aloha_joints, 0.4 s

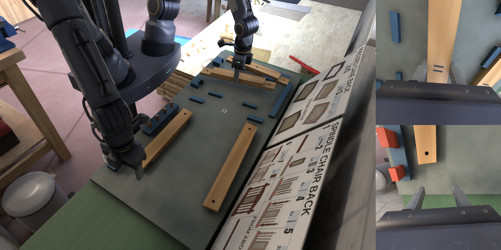R joints 19 25 -15 100 -15 45 -116, 402 -436 105, 0 0 -100, 100 8 0, 60. L joints -10 39 -10 106 -22 39 32, 454 188 74, 0 0 -100, -20 98 0, 45. Torso joints 528. Base. Camera 752 -663 719, -37 56 -74, 84 54 0
[-0.182, 0.676, -0.173, 1.843, -0.390, 0.686, 0.561, 0.41, 0.339, 0.442, -0.255, 1.754, -0.269, 0.787, -2.032, 0.55, 0.528, 0.000, 0.000, 0.000]

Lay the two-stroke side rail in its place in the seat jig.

[-0.374, 0.769, -0.131, 1.706, -0.413, 0.834, 0.729, 0.32, 0.339, 0.443, -0.255, 1.753, -0.269, 0.787, -2.031, 0.55, 0.528, 0.000, 0.000, 0.000]
